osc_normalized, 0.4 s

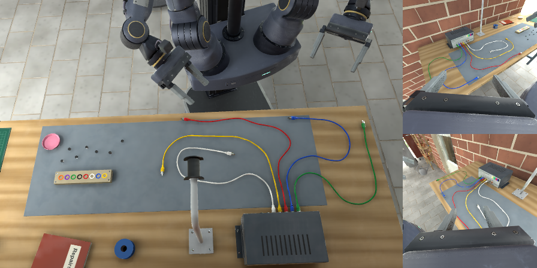R 334 -270 213, 66 52 -54, 60 -80 -2, 63. L 373 137 209, 57 -62 -54, -79 -60 -13, 110. Base. Camera 788 -388 939, -41 11 -91, 33 94 -3

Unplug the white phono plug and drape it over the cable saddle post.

[0.250, 0.101, -0.079, -0.295, -0.198, 0.296, 0.60, 0.002, -0.001, -0.001, 0.000, 0.000, 0.000, -1.00, 0.000, 0.000, 0.000]
